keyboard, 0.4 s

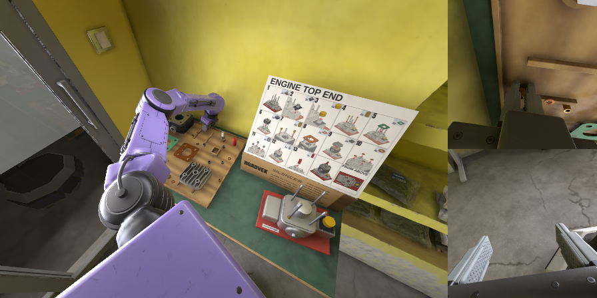R 83 1003 -390, -61 57 -55, -68 0 74, 94. L -102 645 698, -29 94 19, -53 1 -85, 10. Base. Head 48 50. Camera 1489, 0 77 64, 100 0 0

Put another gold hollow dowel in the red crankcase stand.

L> r18 s3 x10
